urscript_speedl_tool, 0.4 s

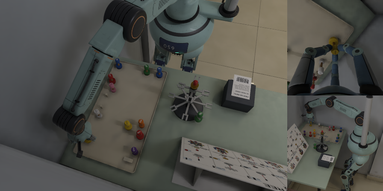R -307 830 235, -15 99 6, -92 -16 35, 18, tips 0 -17 146, 14 8 147, -15 9 146. Base. Camera 1677, -6 89 45, 100 7 0

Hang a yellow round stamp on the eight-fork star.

speedl(in_tool([-0.009, -0.011, -0.066, 0.00, 0.00, 0.00]), a=5)
rq_move(250)
set_thumb([0.000, 0.000, 0.000])
set_index([0.000, 0.000, 0.000])
set_middle([0.000, 0.000, 0.000])
set_base([0.000, 0.000, 0.000])
